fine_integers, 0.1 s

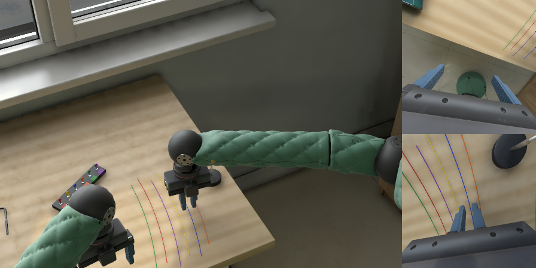R 885 -105 792, 0 0 -100, -25 -97 0, 16. L 704 208 957, 0 0 -100, 0 -100 0, 110. Camera -101 458 2152, 61 -37 -70, -53 -85 -1
88463,-10512,79232,31170,-3880,-68,1612,70424,20822,95724,-31412,-22,32,11000

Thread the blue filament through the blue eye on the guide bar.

88485,-10505,78978,31172,-3878,-46,1612,70448,20833,95690,-31406,-21,20,11000
